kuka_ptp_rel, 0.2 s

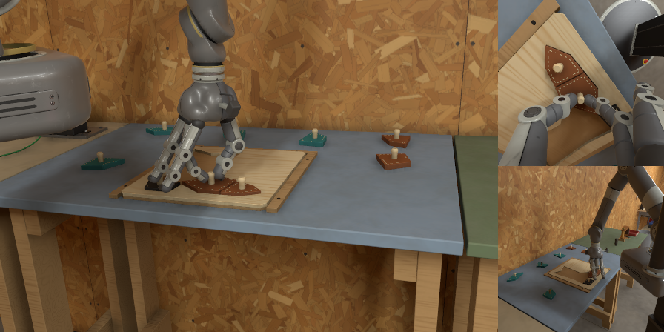R joints -8 41 16 125 -32 23 -137, 433 167 46, -5 1 -100, -100 5 5, 10, tips 0 -18 175, 30 103 174, 0 15 177, -30 103 174. Torso joints 879. Base. Camera 0 -689 366, 49 81 -31, 84 -53 -5

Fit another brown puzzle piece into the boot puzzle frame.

PTP_REL {A1 -0.17, A2 0.29, A3 -0.22, A4 -0.01, A5 -0.11, A6 -0.36, A7 0.27}
GRIP(0.0)
